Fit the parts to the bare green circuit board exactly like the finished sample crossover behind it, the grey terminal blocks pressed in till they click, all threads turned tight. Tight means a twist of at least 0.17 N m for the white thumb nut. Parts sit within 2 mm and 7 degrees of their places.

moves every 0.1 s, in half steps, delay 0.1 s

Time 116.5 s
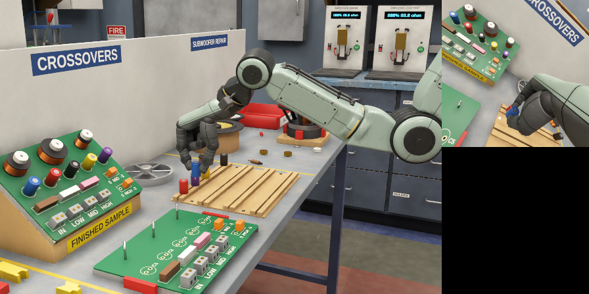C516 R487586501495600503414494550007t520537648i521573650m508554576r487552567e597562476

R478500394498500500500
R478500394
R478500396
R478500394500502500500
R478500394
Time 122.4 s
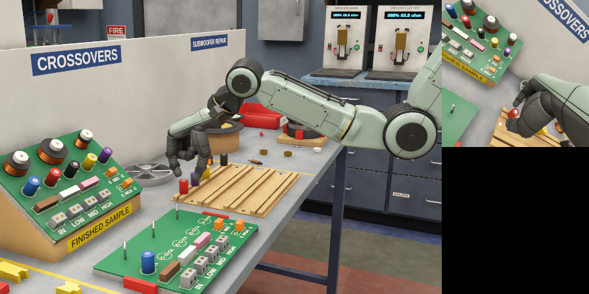C516 R482591504495600502413495549016t519532648i520581650m508553589r487548579e594560478

hold
R500500500
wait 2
R494504512
R490510524
R488522530
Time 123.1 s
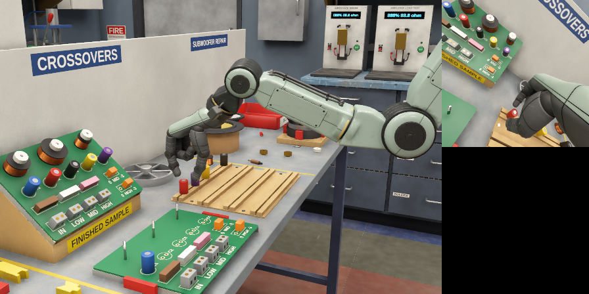C516 R481592506495600503413495549016t519532648i520581650m508553589r487548579e594560479

R488534528
R492534518
R498528506
R500516500
hold
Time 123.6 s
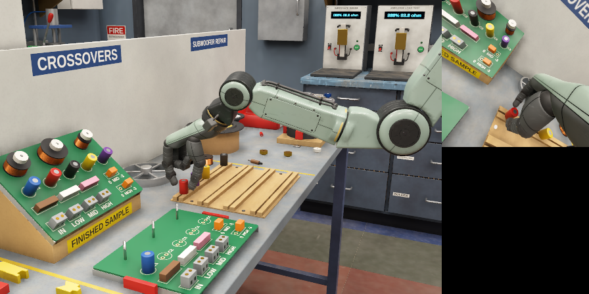C516 R479600511496600502413495549016t519532648i520581650m508553589r487548579e592559481

R500500500
hold
Ri500498500
Rt500504500i500495500
Rt500507500i501492500
Rt500510500i501493500
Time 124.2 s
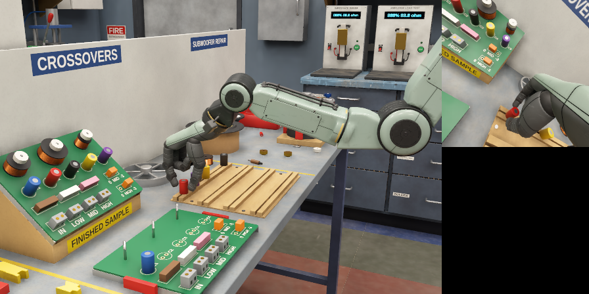C516 R479600511495600502413495549013t520533648i520578650m508553589r487548579e593559481

Rt500503500i501495500
Rt500500499i500498499
Rt501505498i501492497m500500498r500500498
Rt502512497i502487496m500499496r500500496
R500498500t502515496i502487496
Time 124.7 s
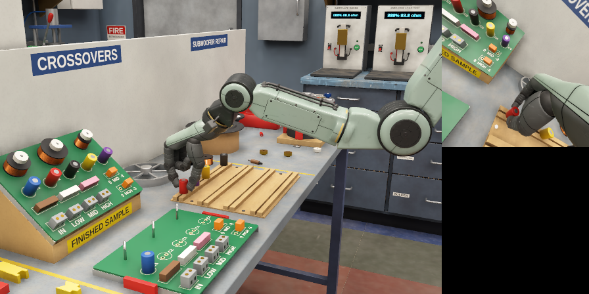C516 R479600511495600502413495549008t519536648i521573649m508553589r487548578e593559481

R502488500m500500496r500500496
R500472500i502487496m500500496r500500497
R500452498m500500496r500500497
R500438492m500500496r500501497
R498446470
